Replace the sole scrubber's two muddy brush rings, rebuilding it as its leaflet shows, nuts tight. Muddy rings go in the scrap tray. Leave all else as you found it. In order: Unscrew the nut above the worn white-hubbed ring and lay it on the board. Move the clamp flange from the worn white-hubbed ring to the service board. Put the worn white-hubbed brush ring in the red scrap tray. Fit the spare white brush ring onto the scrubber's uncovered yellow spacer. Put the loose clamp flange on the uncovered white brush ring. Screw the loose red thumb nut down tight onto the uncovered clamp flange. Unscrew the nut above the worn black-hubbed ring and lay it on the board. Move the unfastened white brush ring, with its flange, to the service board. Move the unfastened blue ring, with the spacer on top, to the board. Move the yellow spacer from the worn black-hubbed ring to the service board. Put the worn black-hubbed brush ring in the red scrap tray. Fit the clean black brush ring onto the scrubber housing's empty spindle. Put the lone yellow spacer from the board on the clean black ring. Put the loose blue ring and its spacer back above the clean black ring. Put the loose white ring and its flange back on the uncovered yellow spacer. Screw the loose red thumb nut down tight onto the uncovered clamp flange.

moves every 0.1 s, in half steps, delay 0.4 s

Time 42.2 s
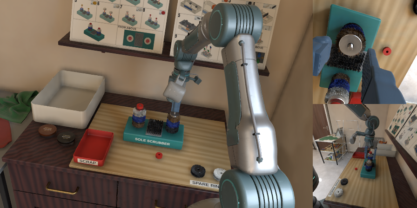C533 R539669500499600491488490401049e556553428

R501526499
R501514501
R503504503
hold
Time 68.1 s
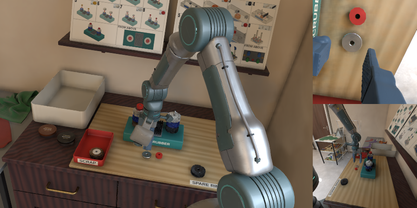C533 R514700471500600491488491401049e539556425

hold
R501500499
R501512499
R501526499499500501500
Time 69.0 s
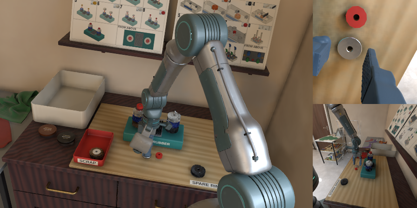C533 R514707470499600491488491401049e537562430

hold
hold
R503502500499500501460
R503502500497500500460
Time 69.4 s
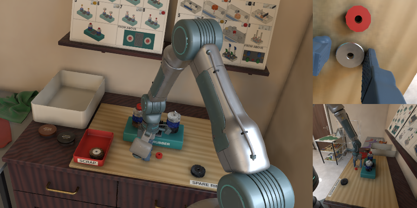C533 R514712471499600491488491401049e536566432

R503502500497500500460
hold
R501502496499500501490
R501502496500500500490
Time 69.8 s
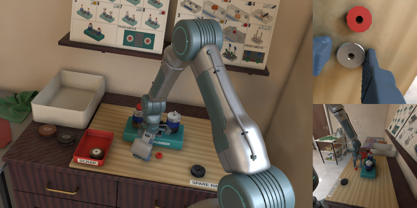C533 R514713471499600491488491401048e536566433

R501502496500500500490
hold
hold
hold
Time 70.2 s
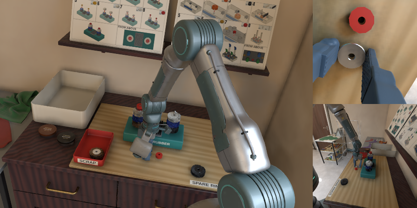C533 R514713472499600491488491401038e536566433

hold
R503484494
R503462494
R504428501
R509406505
R515394513
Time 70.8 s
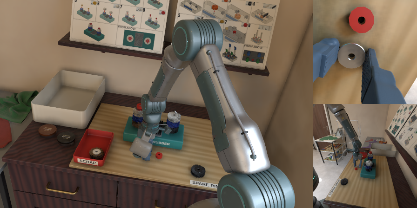C533 R514712472499600491488491401038e536566432

R522392520
R533396532499500499500
R542404543
R551416554
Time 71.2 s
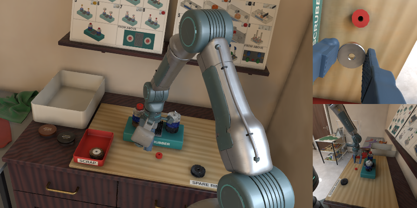C533 R515697473499600491488491401038e539558427

R558428564
R565444572
R568462574
R560484565
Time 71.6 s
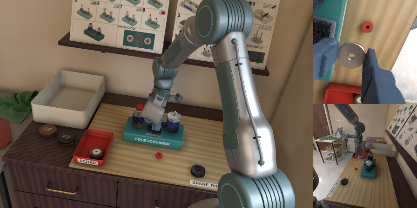C533 R522677480499600491488491401038e547549420

R549504550
R527520527
R510528509
R501520499
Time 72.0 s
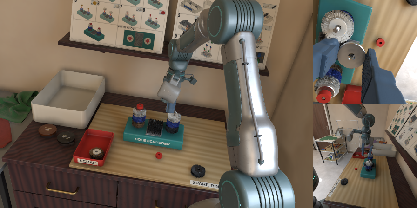C533 R535667496498599490488490401038e554550423

hold
hold
hold
R501500499
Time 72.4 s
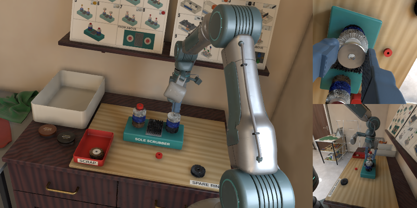C533 R540671501499600490488490401038e557554429

R501502499
R501508499
R501512496
R501520496
R501524499
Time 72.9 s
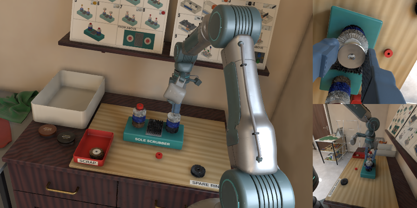C533 R540672501499600491488490401038e556555429

R501524499
R501516499500500500511
R503508497
hold
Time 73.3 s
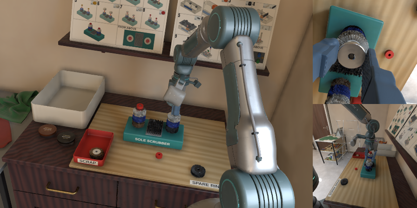C533 R540675501499600491488490401038e556556430

hold
hold
hold
hold
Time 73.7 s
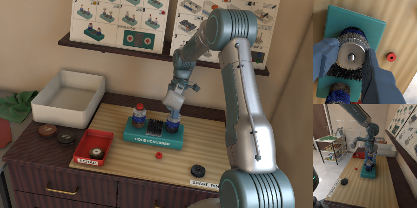C533 R540679501499600490488490401038e556558432

hold
R501496496
R501492493
R501478493
R501462496
R500448497
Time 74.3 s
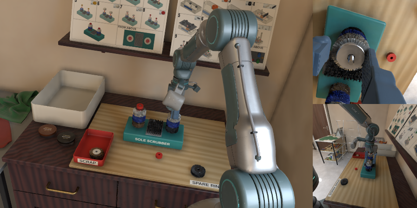C533 R540679501499600490488490401049e556558432

R500444492500500500488
R488458468
R477480442503500500500
R468508422
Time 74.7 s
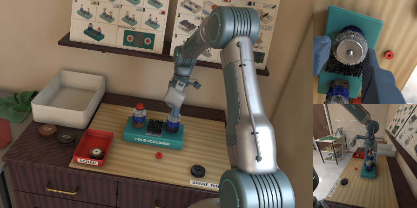C533 R540674501499600490488490401049e556555430

R463532415
R466556421501500501500
R471572431
R479582443501500501500
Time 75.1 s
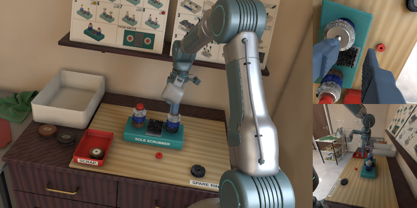C533 R536667493499600492488492401037e556549423

R482590454
R488592468501500501500
R492588479
R498568487503500500500
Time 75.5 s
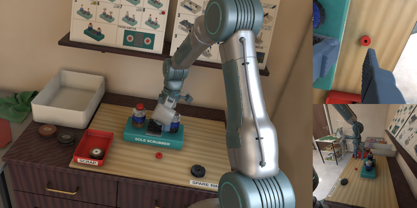C533 R529680477499600493488493401037e551546418

R501544493
R503518497
R501504499
hold
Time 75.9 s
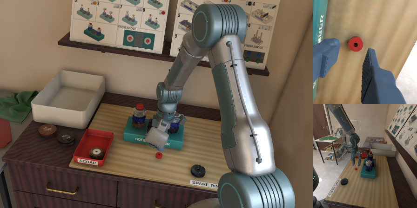C533 R527700471499600494487494401037e546554425

hold
R501504499500512500500
R499512499500524500500
R499518499500526500500
R499520499500522500500
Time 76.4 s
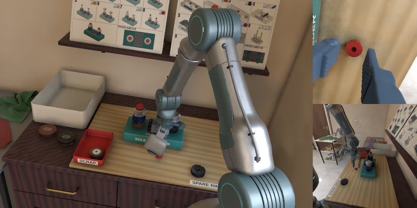C533 R527704471499600495487495401037e544557428

R500522500
R501524499
R503516500
R503506503
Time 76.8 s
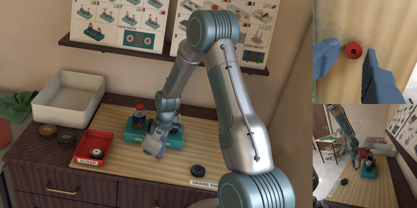C533 R526707471499600495475495403037e544559430

R503500503
hold
hold
R501498499501502501463
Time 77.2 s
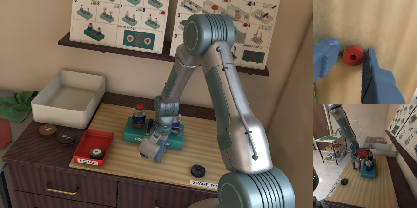C533 R526712471499600495470495405037e543563432

hold
R503498497500500500500
hold
hold
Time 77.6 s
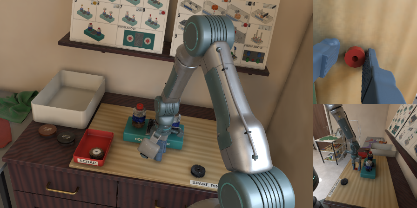C533 R526712472499600495470495405037e543563433

hold
hold
hold
R501480499
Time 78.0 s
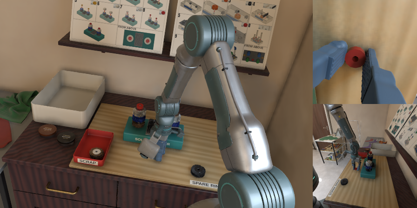C533 R526712472499600495469495405027e543563433

R503460500500494500500
R506432503500464500500
R509412508500434500500
R514400521500416500500
R520400532499412499500
R526406545499412499500
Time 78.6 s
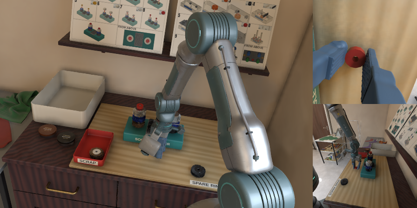C533 R527705472499600495480495402027e544558429

R531412555500412497500
R536420565501412499500
R540430572501410499500
R542442579501412499500
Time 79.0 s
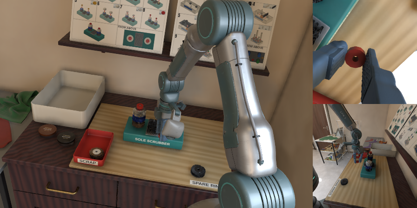C533 R529687478501600495534495406027e548551422

R544456580501418499500
R539476567501432499500
R529494551501448499500
R517514526503470500500
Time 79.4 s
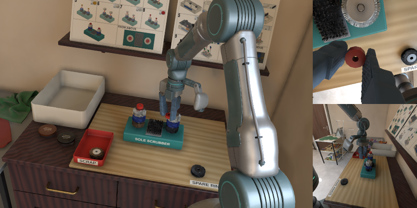C533 R537671492504600497584495447027e553548421

R506524508501486501500
R501518499
hold
hold
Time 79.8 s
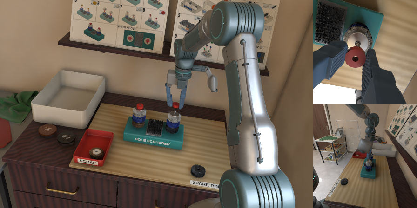C533 R544668506505600499599495489027e556552426

hold
R500500497
R500504497501500499500
R500508497
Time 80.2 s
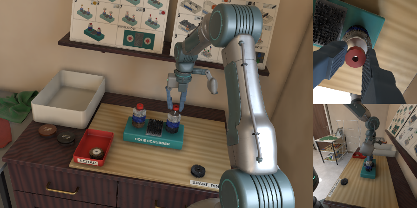C533 R544671506505600499600495493027e557554428

R501512496
R503516497
R501514499
R501508499
hold
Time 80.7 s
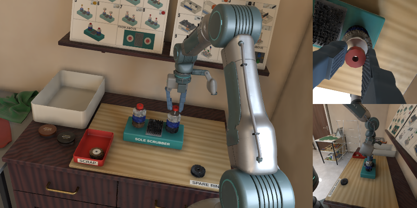C533 R544672506505600500600495493027e556554428

hold
R501500493500546500500
R498500487500592500500
R496500486500612500500
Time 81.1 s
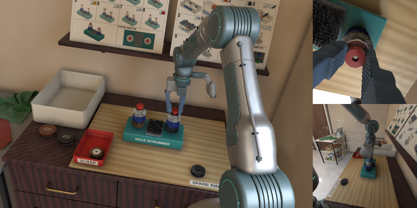C533 R544675506505600500600495493027e556555429

R494500486501612501500
R491500489501612501500
R490500491500612503500
R490500493500612503500
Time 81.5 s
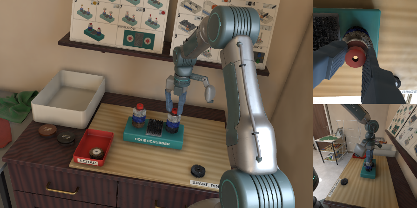C533 R543675504505600498588495453027e556555430

R488500495500612503500
R489500498500612503500
R489500501500612503500
R490500505501610501500
